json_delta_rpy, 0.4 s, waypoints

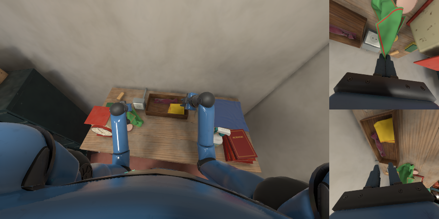R 546 -61 310, 49 37 -79, -86 8 -50, 26. L 517 327 232, 59 19 -79, -31 95 0, 5. Base. Camera 101 8 879, 55 7 -83, 12 -99 0

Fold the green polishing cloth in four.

{"right": {"position": {"x": 0.3, "y": 0.1, "z": -0.2}}, "left": {"position": {"x": 0.0, "y": 0.0, "z": 0.1}, "grip": 0.01}}
